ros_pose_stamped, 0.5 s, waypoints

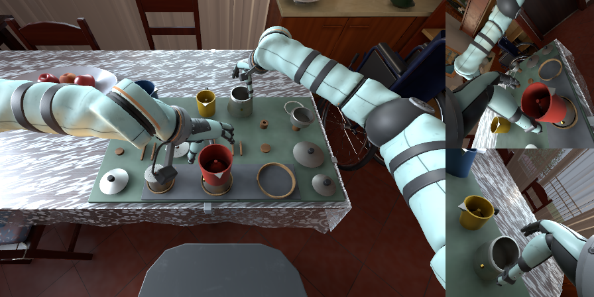R 664 -65 885, 0 1 -100, 90 43 0, 81, tips 13 -14 101, 18 93 102, 3 94 103. L 373 26 954, 7 -2 -100, -50 86 -5, 81, tips 13 10 103, 18 -91 103, 4 -90 105. Head 0 49. Camera 155 0 1318, 52 0 -85, 0 -100 0
right_pose: {position: {x: 0.6639, y: -0.0652, z: 0.8851}, orientation: {x: -0.534, y: -0.846, z: -0.003, w: 0.001}}
right_gripper: {position: 0.0806}
right_thumb: {thumb_x: 0.0126, thumb_y: -0.0143, thumb_z: 0.1013}
right_index: {index_x: 0.0178, index_y: 0.0934, index_z: 0.1022}
right_middle: {middle_x: 0.0034, middle_y: 0.0936, middle_z: 0.1035}
left_pose: {position: {x: 0.3729, y: 0.0256, z: 0.9543}, orientation: {x: -0.261, y: 0.965, z: -0.020, w: 0.029}}
left_gripper: {position: 0.0806}
left_thumb: {thumb_x: 0.0129, thumb_y: 0.0105, thumb_z: 0.1029}
left_index: {index_x: 0.0177, index_y: -0.0906, index_z: 0.1034}
left_middle: {middle_x: 0.0035, middle_y: -0.0895, middle_z: 0.1045}
head: {pan: 0.001, tilt: 0.856}

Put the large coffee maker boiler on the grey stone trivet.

right_pose: {position: {x: 0.6638, y: -0.0634, z: 0.8731}, orientation: {x: -0.534, y: -0.846, z: -0.002, w: 0.000}}
right_thumb: {thumb_x: 0.0126, thumb_y: -0.0119, thumb_z: 0.1025}
right_index: {index_x: 0.0178, index_y: 0.0898, index_z: 0.1035}
right_middle: {middle_x: 0.0034, middle_y: 0.0906, middle_z: 0.1045}
left_pose: {position: {x: 0.4429, y: 0.1155, z: 0.9843}, orientation: {x: -0.261, y: 0.965, z: -0.020, w: 0.028}}
left_gripper: {position: 0.0488}
left_thumb: {thumb_x: 0.0130, thumb_y: -0.0098, thumb_z: 0.1042}
left_index: {index_x: 0.0176, index_y: -0.0686, index_z: 0.1055}
left_middle: {middle_x: 0.0036, middle_y: -0.0671, middle_z: 0.1054}
